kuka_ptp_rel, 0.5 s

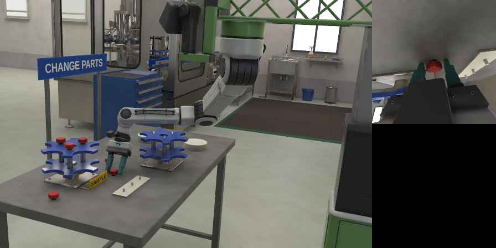R joints 60 54 -89 88 84 -78 108, 831 -49 20, -5 53 -85, -100 -9 0, 46. Torso joints 538. Base. Camera 60 1253 604, 33 -91 -24, -94 -35 5

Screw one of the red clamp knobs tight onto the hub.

PTP_REL {A1 -0.05, A2 0.02, A3 0.06, A4 -0.02, A5 0.04, A6 -0.06, A7 0.06}
GRIP(5.6)
